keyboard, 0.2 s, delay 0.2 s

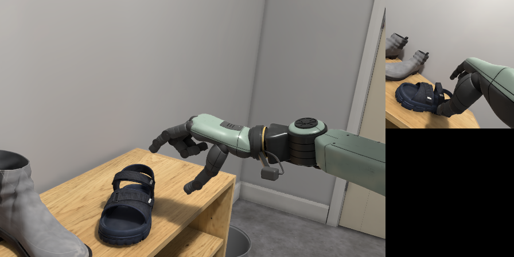R -5 331 798, -61 76 22, -72 -65 25, 57, tips 20 4 149, 20 108 150, 8 53 89, -13 48 80. Camera 460, 3 30 95, 100 -10 0

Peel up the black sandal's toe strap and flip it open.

> a8 f13 w1 i1 j2
